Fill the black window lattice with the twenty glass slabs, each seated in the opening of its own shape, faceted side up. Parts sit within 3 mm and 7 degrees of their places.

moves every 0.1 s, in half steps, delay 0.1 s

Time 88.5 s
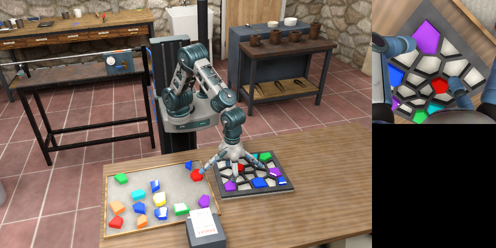C534 R536711472500600501490499599074t500453657i624500638m500547657r376500638e504603520

R407506418498516500500
R417514426498514500500
R431522439500510500500
R449530453500508500500
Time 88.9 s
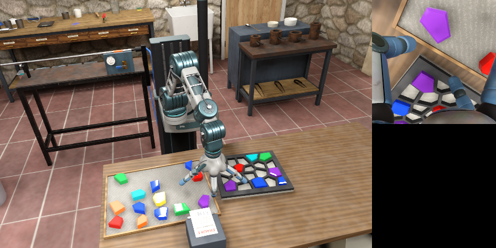C534 R519713457500600500500500600074t500453657i624500638m500547657r376500638e495607512

R465530470498506500500
R482526486
R495518495
hold
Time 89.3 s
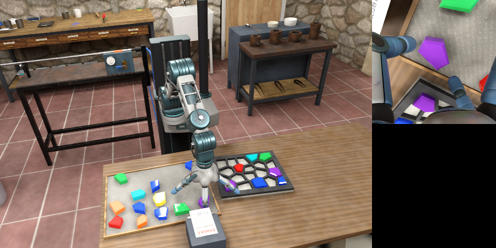C534 R511719450500600500504500600074t500453657i624500638m500547657r376500638e492612505

hold
hold
hold
hold
R500514500t500504500m500495500
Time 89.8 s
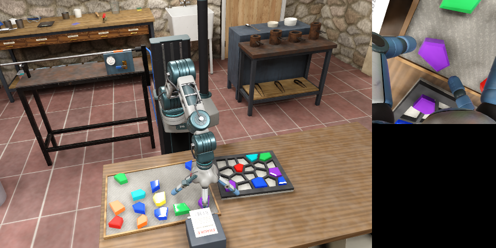C534 R511720450500600500504500600074t500453657i624500638m500547657r376500638e492612505

R500528502
R499532502t500505500m500495500
R500524500t500504500m500495500
R500512500t500504500m500495500
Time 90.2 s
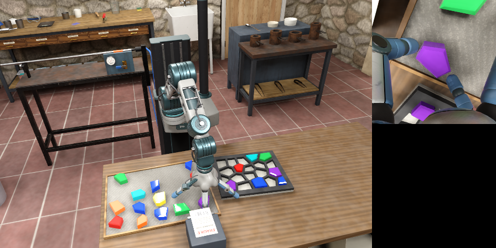C534 R511725450500600500504500600065t500458657i624500638m500542657r376500638e493614503

Rt500504500m500495500
Rt500504500m500495500
Rt500504500m500495500
Rt500499500m500499500
Rt500507498i498500502m500488496r502500502
